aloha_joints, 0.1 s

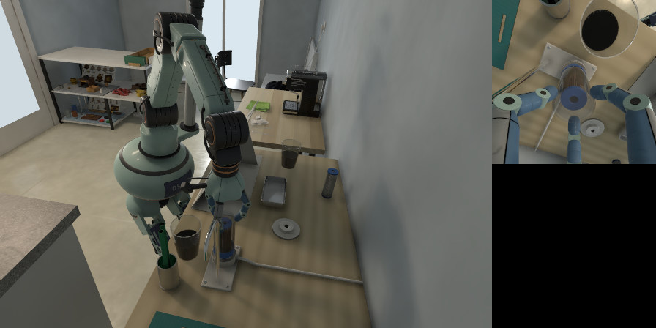R joints 23 23 88 4 61 -138, 477 -204 1012, 0 0 -100, -40 92 0, 50, tips 0 -33 146, 29 16 146, -28 16 146. Torso joints 255. Base. Camera 821 -604 1523, -49 68 -54, 79 61 5
[0.403, 0.404, 1.530, 0.065, 1.068, -2.413, 0.35, 0.000, -0.033, 0.146, 0.029, 0.016, 0.146, -0.028, 0.016, 0.146, 0.255, 0.000, 0.000, 0.000]

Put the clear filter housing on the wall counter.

[0.402, 0.400, 1.528, 0.060, 1.070, -2.614, 0.25, 0.000, -0.003, 0.132, -0.006, -0.006, 0.125, 0.007, -0.005, 0.124, 0.255, 0.000, 0.000, 0.000]
